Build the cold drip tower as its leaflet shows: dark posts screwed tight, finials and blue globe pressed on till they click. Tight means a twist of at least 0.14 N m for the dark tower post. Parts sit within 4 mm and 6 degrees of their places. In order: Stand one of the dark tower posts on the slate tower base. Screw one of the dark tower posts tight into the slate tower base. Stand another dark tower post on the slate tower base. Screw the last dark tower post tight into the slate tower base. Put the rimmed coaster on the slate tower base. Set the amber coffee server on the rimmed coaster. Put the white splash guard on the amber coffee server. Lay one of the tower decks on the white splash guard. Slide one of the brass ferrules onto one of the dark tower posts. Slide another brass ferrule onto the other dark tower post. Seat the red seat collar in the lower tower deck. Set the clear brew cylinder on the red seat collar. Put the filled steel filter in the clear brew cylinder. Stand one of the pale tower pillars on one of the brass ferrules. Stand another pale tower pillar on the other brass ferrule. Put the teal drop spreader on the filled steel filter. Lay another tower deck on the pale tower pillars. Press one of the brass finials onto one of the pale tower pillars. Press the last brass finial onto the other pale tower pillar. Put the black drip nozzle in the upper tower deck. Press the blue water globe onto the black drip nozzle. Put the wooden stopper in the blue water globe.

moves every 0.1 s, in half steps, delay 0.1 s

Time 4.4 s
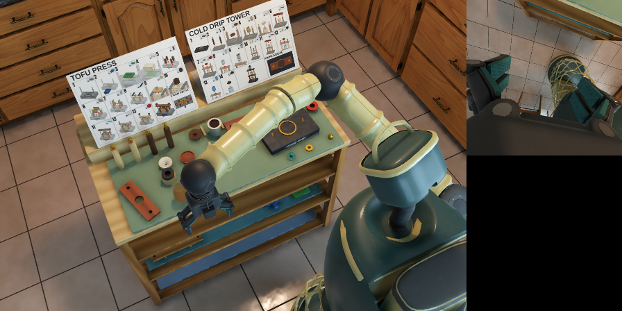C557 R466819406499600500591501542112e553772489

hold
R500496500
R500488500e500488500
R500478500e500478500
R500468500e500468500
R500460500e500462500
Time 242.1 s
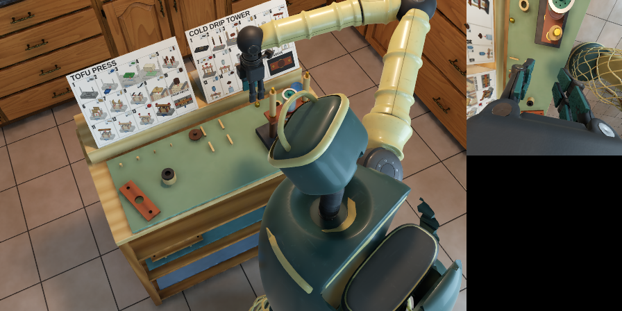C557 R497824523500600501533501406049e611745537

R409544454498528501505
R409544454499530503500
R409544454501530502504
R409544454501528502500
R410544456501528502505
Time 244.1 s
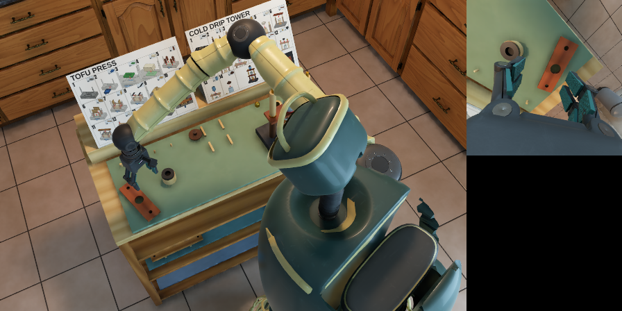C557 R398872473501600499431500428076e493759514

R468542488501510502500
R489530498501504502500
R497518499
R499512498
R501506502
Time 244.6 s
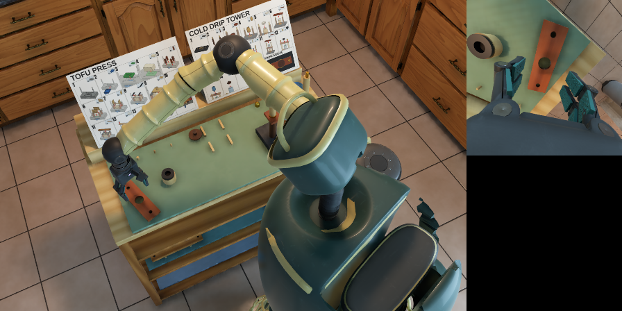C557 R392881470501600500426500433076e488765510

hold
hold
hold
hold
R499514503
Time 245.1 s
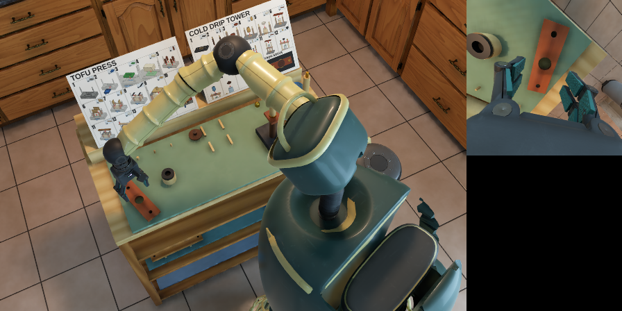C557 R392882470500600500426500433076e488765511

R498530505
R498548505
R499558503
R500558500
R499548498
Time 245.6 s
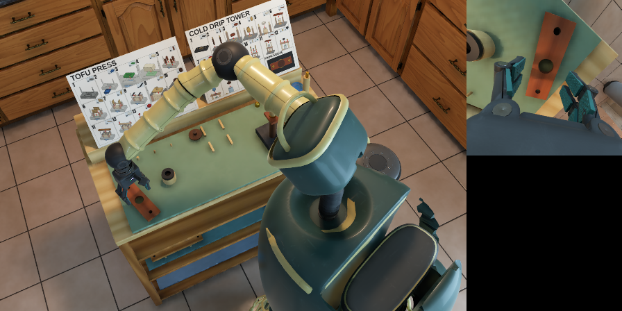C557 R391893471501600499426500433076e486773510

R501534497
R500520500
R500510500
R500506500
hold
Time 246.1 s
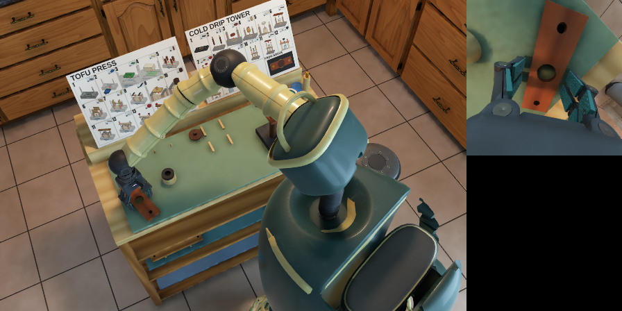C557 R391900471500600500426500433076e485777509

hold
R501500497500500500471
hold
R500500500
hold
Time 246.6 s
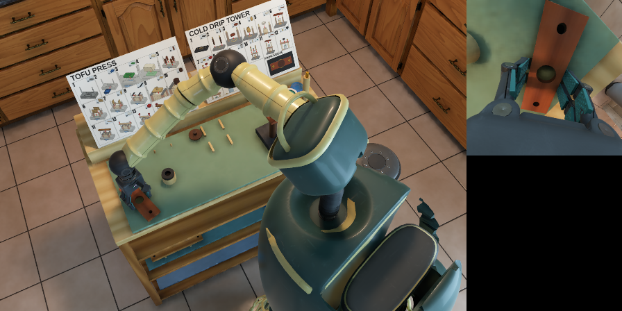C557 R391900471500600499426500433057e485777509

hold
hold
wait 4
R503484501
R505464502
R512446504501496502500
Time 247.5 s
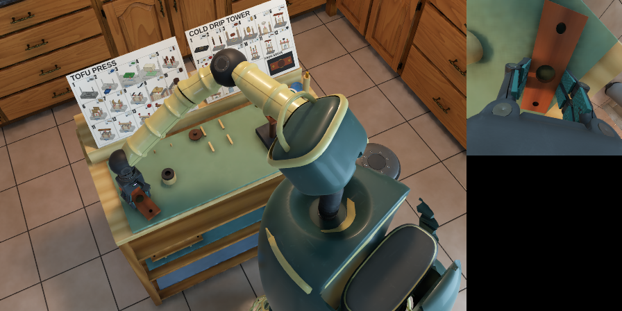C557 R392897471500600500426500433057e486774510

R524436508500492500500
R540442516500488500500
R552454520499486498500
R564456524499484498500
R571450527499482498500
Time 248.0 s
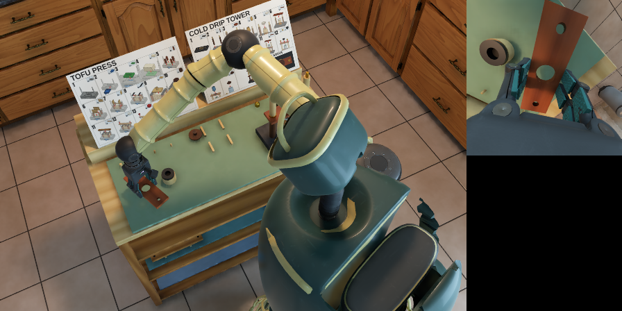C557 R404882476499600500434500424057e497762518

R581444530499480498500
R586444533499478498500e586460546
R589444534499478498500
R586444533499478498500
R588442532499478498500
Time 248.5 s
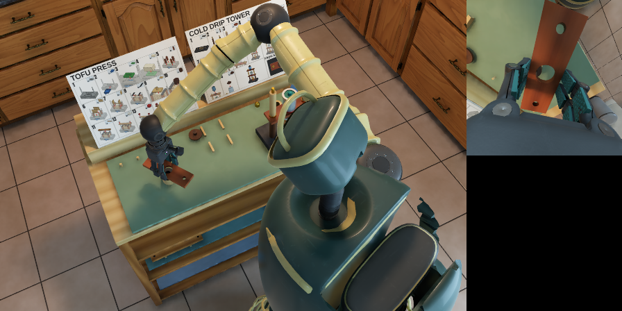C557 R427867485499600500451500413057e521749530

R588442532499478498500
R586444533499478498500
R586444533499480498500
R586444533499478498500
R585444531501478497500
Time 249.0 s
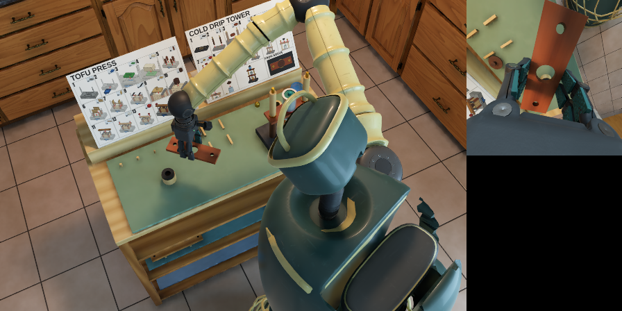C557 R451851494499600500471499404057e550740537

R586442533501478497500
R586444533499478498500e615492508
R586444533499478498500e616498503
R586444533499478498500e616498497
R585444531499478496500e612502494
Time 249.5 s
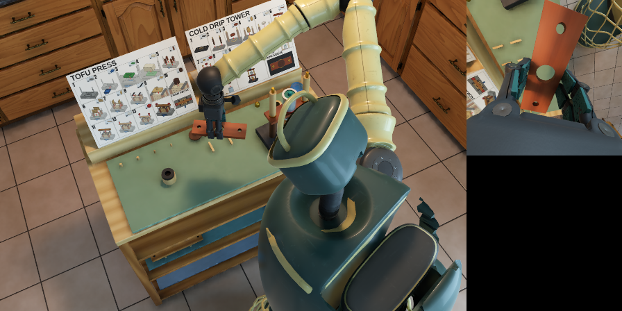C557 R475835504499600500492500400057e583737539

R585444531501478496500
R586444533501480497500
R586446533499480498500
R584450534499478498500
R581460530499476498500
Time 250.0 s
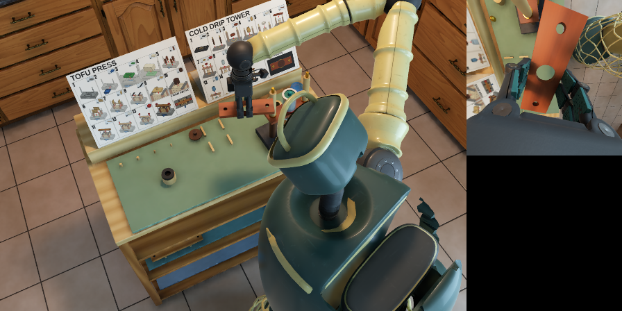C557 R498821513499600500512500401057e615742534

R584474532501476497500
R589484534501478497500
R591486533499478498500
R589488534499476498500
R581496530501478497500
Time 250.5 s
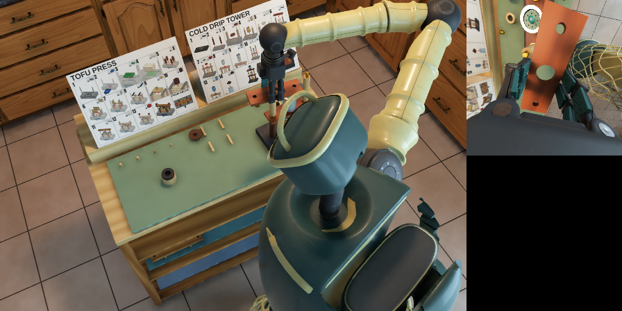C557 R523815522499600500534500406057e643758526

R571504527501482497500
R557508522501486497500
R544510516499490498500
R532508512499492498500
R522506509499494498500
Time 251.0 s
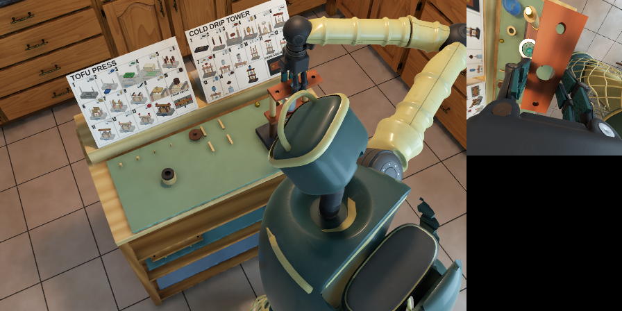C557 R537818528499600500546500411057e657774519

R512506504
R504506501
R500504500
R499502498
hold
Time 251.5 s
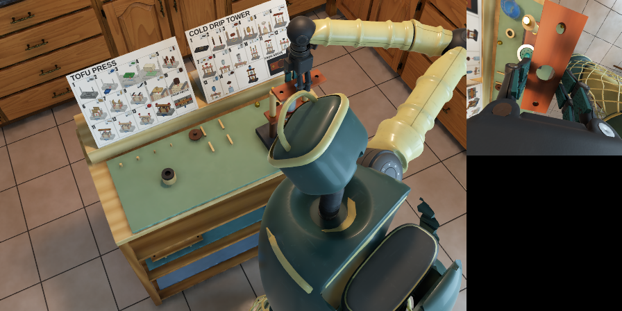C557 R539819529500600499547499412057e658776518

hold
hold
hold
R497498499
hold
hold
hold
R499498498
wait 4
R493500509502500499500
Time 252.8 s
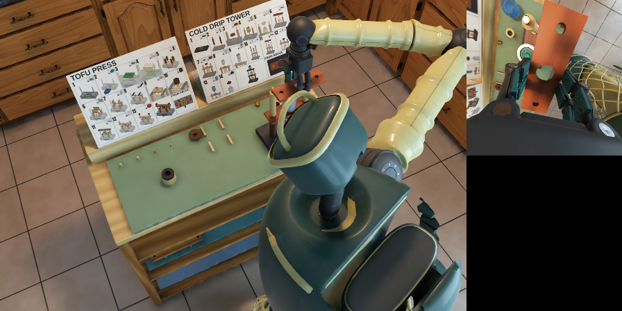C557 R539819529500600499547500412057e658775518

R487502522
R477504538502498499500
R474504546
R477504538
R485504524
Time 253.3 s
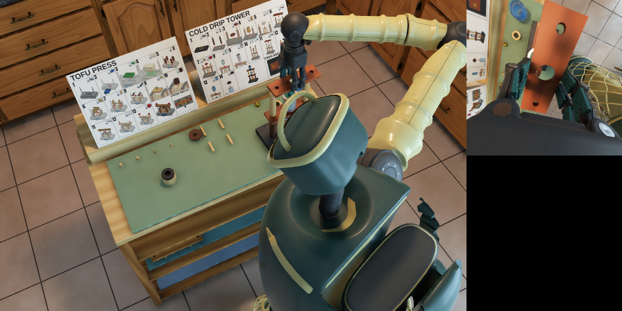C557 R534820537501600500548500412057e652769522

R493506511
R497510503501500502500
R497510499
R499510498
R499510498
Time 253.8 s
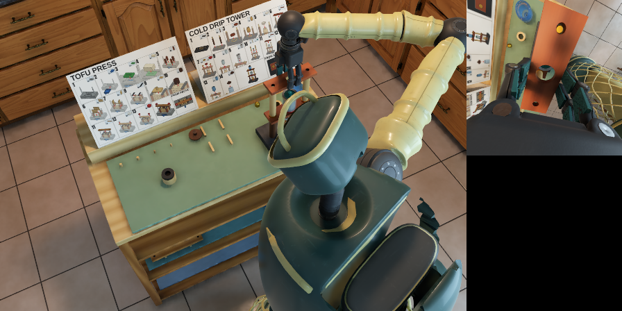C557 R533823540500600501548501412057e652769522

R499510498
hold
hold
hold
R499506498
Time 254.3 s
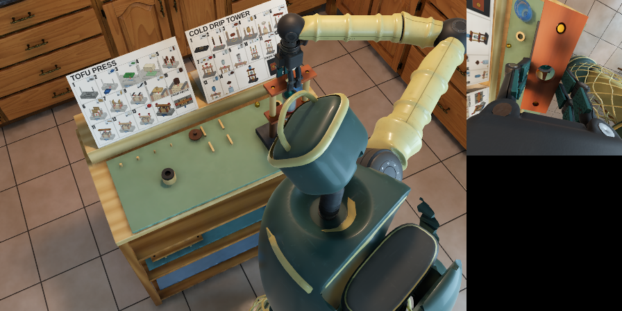C557 R533825540500600501548501412057e652769522

R499514498
R500516500
R500514500
R499508498
R499504498
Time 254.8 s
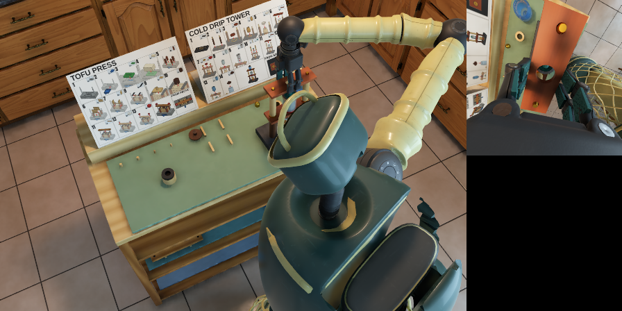C557 R533828540500600501548501412057e652770523

hold
hold
R499502498501500502510
hold
hold
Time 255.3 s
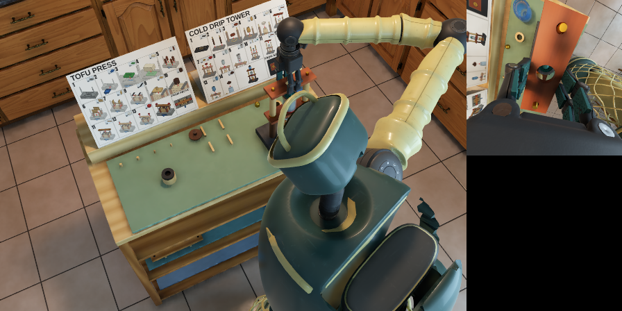C557 R533829540500600502548501412062e652770523

hold
R499496498
R499482498
R504464499500498500494
R521452494500492500500
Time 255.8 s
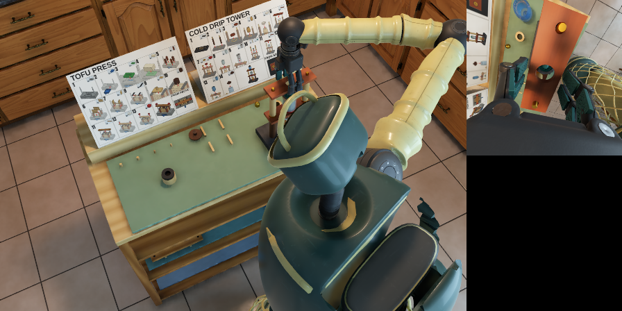C557 R533826540500600501548501412068e653770522

R543448491500484500486
R566456487499476498500
R577468485499472498490
R586486484497468499500
R591502482497466499496
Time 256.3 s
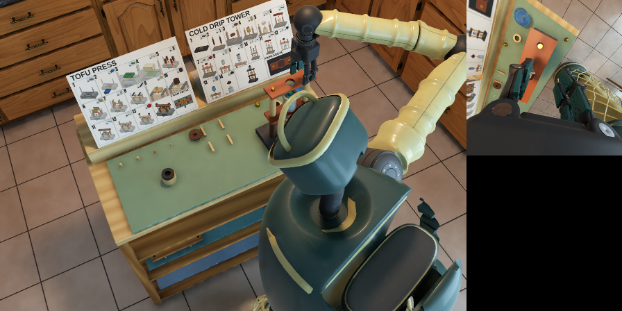C557 R549815537499600501564501424043e666788512

R586524484499470498500e547592441
R569546486499476498500
R547574489499484496500
R530594494501488496500
R521604494501492497500
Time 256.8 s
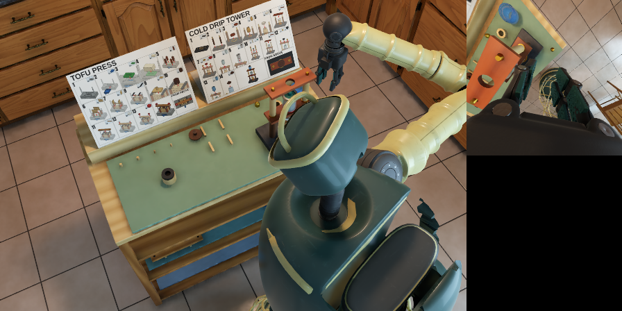C557 R568828534500600500580500440039e677809496

R520606495500494500500
R518604496500496500500
R516606496500496500500e517532458
R513606495500494500500e516528460
R513604495500494500500e517524464
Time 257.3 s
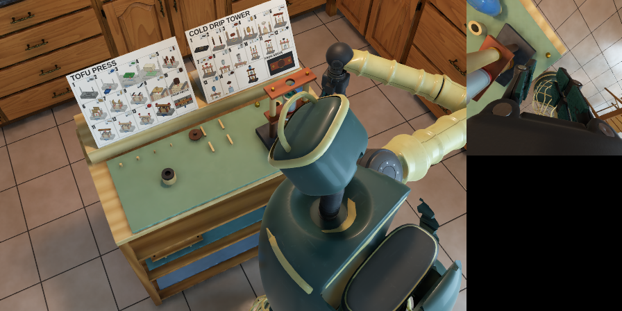C557 R573858533500600499584499445039e682818485

R516604496503494501500
R514600497503494501500
R509584497
R506566498
R502542499
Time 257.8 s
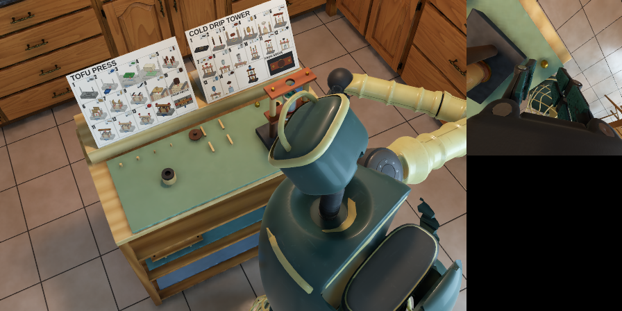C557 R577884533500600500586500449039e684820480

R499524498500500500500e499506498
R499514498
R498506501
hold
hold
